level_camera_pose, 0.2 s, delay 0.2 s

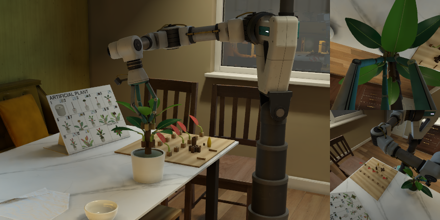R -67 447 1814, 22 97 -11, 65 -6 76, 7, tips 0 -10 199, 9 5 199, -8 4 199. Base. Camera 698, 0 22 98, 100 -1 0
R483612704522597489565494576007t500500500i500500500m500500500 B500500500

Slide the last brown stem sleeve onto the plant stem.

R483612704522597490565494576011t500498500i501500500m498501500
